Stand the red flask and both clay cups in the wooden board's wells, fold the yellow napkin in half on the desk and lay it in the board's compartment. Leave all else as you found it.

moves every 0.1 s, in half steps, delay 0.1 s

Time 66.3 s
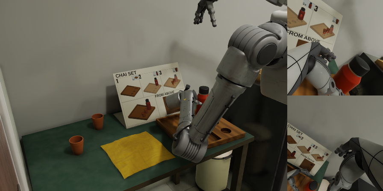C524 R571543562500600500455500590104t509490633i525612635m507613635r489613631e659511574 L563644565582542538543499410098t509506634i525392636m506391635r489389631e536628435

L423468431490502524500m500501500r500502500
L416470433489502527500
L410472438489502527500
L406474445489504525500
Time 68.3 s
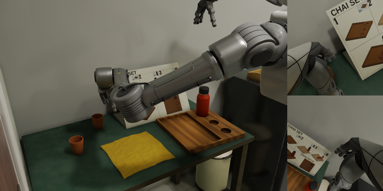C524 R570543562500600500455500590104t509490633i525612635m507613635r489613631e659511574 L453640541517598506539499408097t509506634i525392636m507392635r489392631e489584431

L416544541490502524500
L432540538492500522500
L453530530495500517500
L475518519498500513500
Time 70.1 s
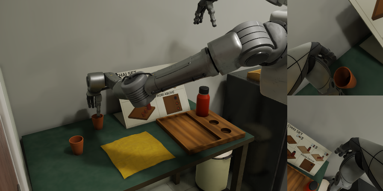C524 R570543562500600500455500590104t509490633i525612635m507613635r489613631e659511574 L433651551499600500538500408097t509506634i525392636m506392635r489392631e493584457

L502530498t501494500i500505500m500506500r500505500
L502538500t501491500i500508500m500509500r500509500
L502538500t502490500i500510500m500511500r500510500
L506536497t502490500i500510499m500511500r500511500
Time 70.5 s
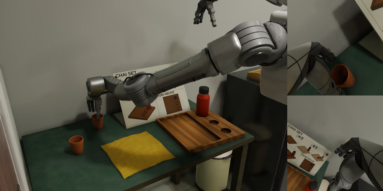C524 R570543562500600500455500590104t509490633i525612635m507613635r489613631e659511574 L433657551499600500538500408083t511498634i525399636m506399635r489398631e495585460

L506530497t502489500i500510500m500511500r500511500
L506516497t502489500i500511500m500511500r500511500
Lt502489500i500511500m500511500r500511500
Lt502490500i500511500m500511500r500511500
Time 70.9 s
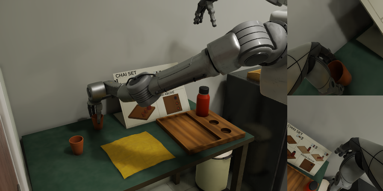C524 R570543562500600500455500590104t509490633i525612635m507613635r489613631e659511574 L433663551499600500538500408057t513486634i525412636m506413635r489412631e498587464

Lt500502500m500499500r500511500
Lt500493499i500502499m500501499r500502500
Lt501483498i499505499m500502499
Lt502475496i499508498m500506498
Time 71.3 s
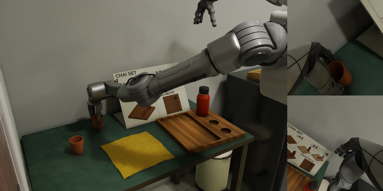C524 R570543562500600500455500590104t509490633i525612635m507613635r489613631e659511574 L433663551499600500538500408054t513486634i525416635m506415635r489422631e498587464

Lt501478497i499510499m500506499
Lt501478496i499514498m500510498r500502500
Lt501479496
Lt501479496
L506492497t501479496
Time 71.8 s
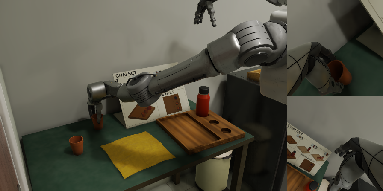C524 R570543562500600500455500590104t509490633i525612635m507613635r489613631e659511574 L433663551499600500538500408052t513483634i525415635m506414635r489421631e498587464

L508482490500504500500t501479496
L513470481500510500500t501479496
L524464467500520500500t501479496
L537462458500530500500t501479496
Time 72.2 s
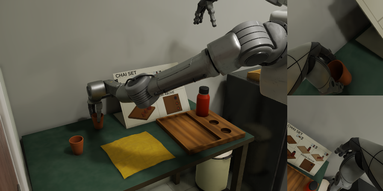C524 R570543562500600500455500590104t509490633i525612635m507613635r489613631e659511574 L434661549498600500535500406052t513483634i525415635m506415635r489422631e496587459

L556464452500536500500t501479496
L575464455500540498500t501479496
L592466460500540498500t501479496e481484426
L603468466500540498500t501479496e485482434
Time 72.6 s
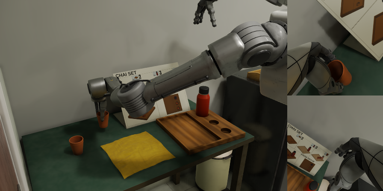C524 R570543562500600500455500590104t509490633i525612635m507613635r489613631e659511574 L444654541498600500512500401052t513483634i525416635m506415635r489422631e491586441

L612474470500538498500t501479496
L615478475500536498500t501478496
L617480483500534498500t501478496
L620484487499532496500t501478496
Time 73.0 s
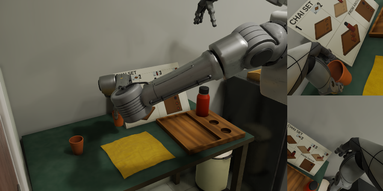C524 R570543562500600500455500590104t509490633i525612635m507613635r489613631e659511574 L466649534497600500485500401052t513483634i525416635m506415635r489422631e488583427

L618486491499532496500t501479496
L619488493500530498500t501479496
L620490499500530498500t501478496
L620492501500528498500t501478496
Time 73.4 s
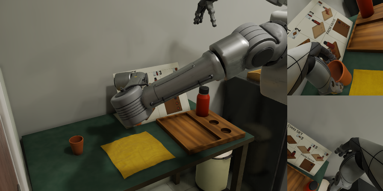C524 R570543562500600500455500590104t509490633i525612635m507613635r489613631e659511574 L490646532498600501463500407052t513483634i525416635m506415635r489422631e489583423

L621494503500528498500t501478496
L621496505500528498500t501478496i498513498
L620498509500528498500t501478496
L618498511500526500500t501479496
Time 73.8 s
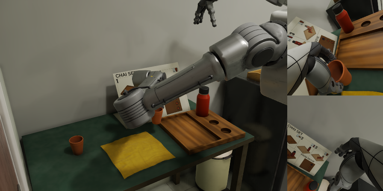C524 R570543562500600500455500590104t509490633i525612635m507613635r489613631e659511574 L515645533498600501445500416052t513483634i525416635m506415635r489422631e490587426

L618500511500526500500t501478496
L617502514500526498500t501478496
L618504518500528498500t501478496
L616504520502528500500t501478496
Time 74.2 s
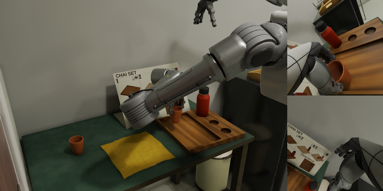C524 R570543562500600500455500590104t509490633i525612635m507613635r489613631e659511574 L539646535498600501430499428052t513483634i525416635m506415635r489422631e495593435

L616508522502526500500t501478496
L615510524500526498500t501478496
L614510529500528500500t501478496
L612512529500528500500t501478496
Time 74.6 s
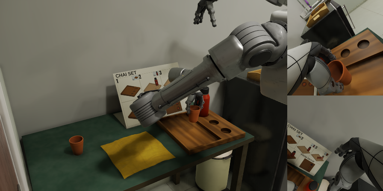C524 R570543562500600500455500590104t509490633i525612635m507613635r489613631e659511574 L563648540499600501418500443052t513483634i525416635m506415635r489422631e502600450

L604516531500526500500t501478496
L592516531500524498500t501478496
L570512525502520498500t501479496
L548506517502514500500t501479496
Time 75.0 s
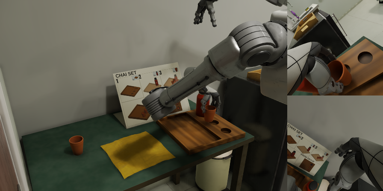C524 R571543562500600500455500590104t509490633i525612635m507613635r489613631e659511574 L584652547499600501408499460052t513483634i525416635m506415635r489422631e512603467

L525502505t501478496
L508498500t501478496
Lt501478496
Lt501478496
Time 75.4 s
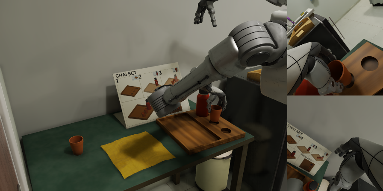C524 R571543562500600500455500590104t509490633i525612635m507613635r489613631e659511574 L591653549499600501406500466052t513483634i525416635m506415635r489422631e516604472

Lt501478496
Lt501478496
L500500498t501479496
Lt501479496
Lt501478496
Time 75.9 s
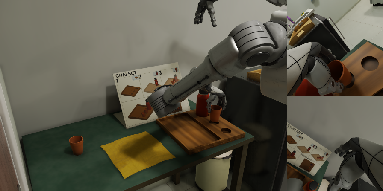C524 R571543562500600500455500590104t509490633i525612635m507613635r489613631e659511574 L591653549499600502406500466052t513483634i525416635m506415635r489422631e516604471

L500498498t501478496
Lt501478496
Lt501479496
L502504500t501479496
L502514502t501478496
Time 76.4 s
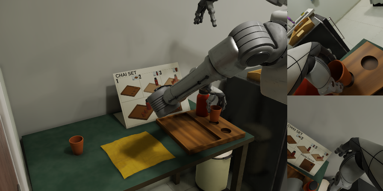C524 R571543562500600500455500590104t509490633i525612635m507613635r489613631e659511574 L590653549499600502406500466052t513483634i525416635m506415635r489422631e516604471

L502522502t501478496
L502524500t501478496
L502524498t501479496
L502524498t501479496
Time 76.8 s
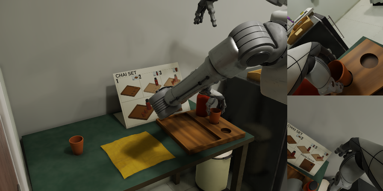C524 R571543562500600500455500590104t509490633i525612635m507613635r489613631e659511574 L590658550499600501406500466052t513483634i525416635m506415635r489422631e518605471

L502518498t501478496
Lt501478496
Lt501478496
Lt501478496
Lt501478496
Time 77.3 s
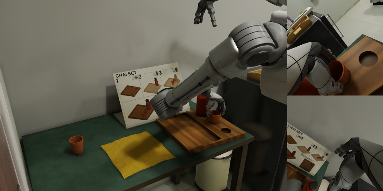C524 R571543562500600500455500590104t509490633i525612635m507613635r489613631e659511574 L590661550499600502406500466052t513483634i525416635m506415635r489422631e519606470

Lt500489499i499507500m500504500
L502498498t500499500i500501500m500501500
Lt500501500i500499500m500499500r500499500
hold
L500488500t500500499i500499500m500499500r500498500
L500466498t500501500i500499500m500499500r500498500
L497448496t499504500i500495500m500495500r500494500
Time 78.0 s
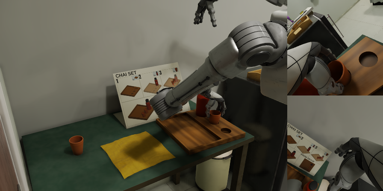C524 R571543562500600500455500590104t509490633i525612635m507613635r489613631e659511574 L590660550499600502406500466056t513486633i525414635m506413635r489420631e518606470

L491440494500498500500t499508501i500490500m500492500r500488500
L473448487500494500500t498512500i500489500m500487500r500484500
L448468475500490500500t498511500i500489500m500488500r500483500
L424486466500484500500t498510500i500490500m500489500r500486500e458492439
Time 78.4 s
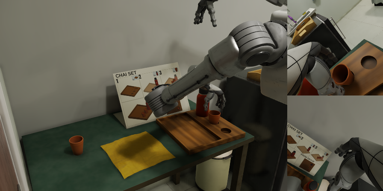C524 R571543562500600500455500590104t509490633i525612635m507613635r489613631e659511574 L586649548499600502407500463077t511496634i525403636m506402636r489406631e514602470

L406496459500482498500t499508500i500491500m500492500r500488500e452490424
L398498457498480498500r500493500e451484418
L393498456498480500500
L396496457498480502500
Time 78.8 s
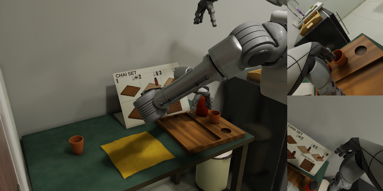C524 R570543562500600500455500590104t509490633i525612635m507613635r489613631e659511574 L566648540500600501413501451097t509505634i525393636m506393636r489392632e504600454

L396496457500480502500
L396496459500480500500
L394496460498482500500
L395494462498482500500
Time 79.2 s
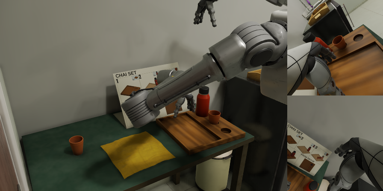C524 R570543562500600500455500590104t509490633i525612635m507613635r489613631e659511574 L544647531500600502421501439097t509506634i525392636m506392636r489392632e495593437

L395494462498480500500
L395494462500480500500
L395494462500482502500
L395494462500482502500
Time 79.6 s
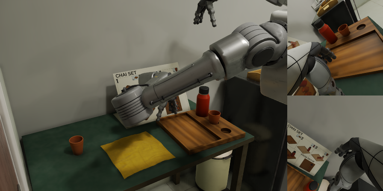C524 R570543562500600500455500590104t509490633i525612635m507613635r489613631e659511574 L521646523500600501430501429097t509506634i525392636m506392636r489392632e489583423

L395494462498480500500
L395494463498480500500
L395494463498480500500
L393494466500480502500
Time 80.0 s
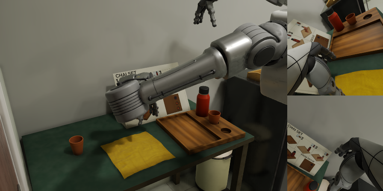C524 R570543562500600500455500590104t509490633i525612635m507613635r489613631e659511574 L498645516500600501440500420097t509506634i525392636m506392636r489392632e486574413

L393496466500480502500
L395496465500480500500
L393496466498478500500
L392498468498478500500
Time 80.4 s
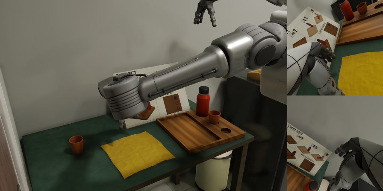C524 R570543562500600500455500590104t509490633i525612635m507613635r489613631e659511574 L476645509500600501453501412097t509506634i525392636m506392636r489392632e485569407

L394498468498478502500
L394500470500476502500
L392502470500474502500
L393504472500474500500
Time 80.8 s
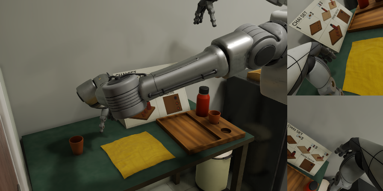C524 R570543562500600500455500590104t509490633i525612635m507613635r489613631e659511574 L452645502500600501469501405097t509506634i525392636m506392636r489392632e485568407

L393506474498472502500
L396512478498470502500
L399516483498470502500
L416518488500472502500
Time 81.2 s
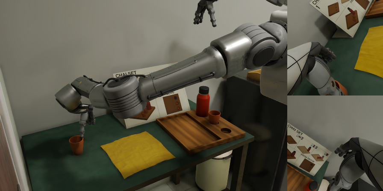C524 R570543562500600500455500590104t509490633i525612635m507613635r489613631e659511574 L429648497501600500489501401097t509506634i525392636m506392636r489392632e485571414

L442516493498478502500
L469510496498486502500
L489502498
L502498500500498502500
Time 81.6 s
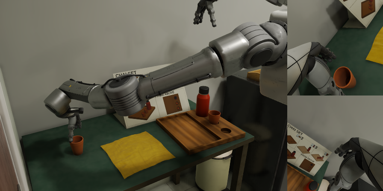C524 R570543562500600500455500590104t509490633i525612635m507613635r489613631e660511574 L418651496501600500502500400097t509506634i525392636m506392636r489392632e485574424

hold
hold
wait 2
L504494501
hold
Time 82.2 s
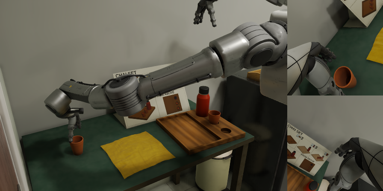C524 R570543562500600500455500590104t509490633i525612635m507613635r489613631e659511574 L418651496500600500503500400097t509506634i525392636m506392636r489392632e485574424

hold
hold
L504512499t500499500i500501500m500501500r500501500
L504530497t501496500i500505500m500505500r500504500
